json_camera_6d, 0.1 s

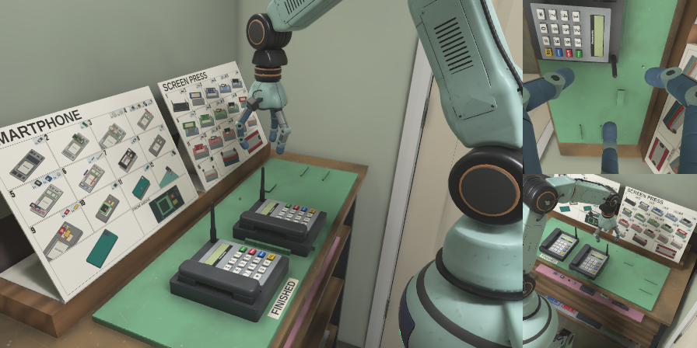R 11 -75 945, -2 91 41, -64 -33 70, 81, tips 0 -49 146, 42 25 147, -42 24 147. Base. Camera 526, 2 -91 -41
{"arm": {"position": [0.011, -0.075, 0.945], "rotation": [-0.771, 0.248, -0.586, -0.636, -0.333, 0.696], "gripper": 0.081, "thumb": [0.000, -0.049, 0.146], "index": [0.042, 0.025, 0.147], "middle": [-0.042, 0.024, 0.147]}, "base": [0.000, 0.000, 0.000]}

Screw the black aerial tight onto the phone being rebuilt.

{"arm": {"position": [0.028, -0.085, 0.913], "rotation": [-0.771, 0.248, -0.586, -0.636, -0.329, 0.698], "gripper": 0.081, "thumb": [0.000, -0.048, 0.147], "index": [0.042, 0.025, 0.147], "middle": [-0.042, 0.024, 0.147]}, "base": [0.000, 0.000, 0.000]}
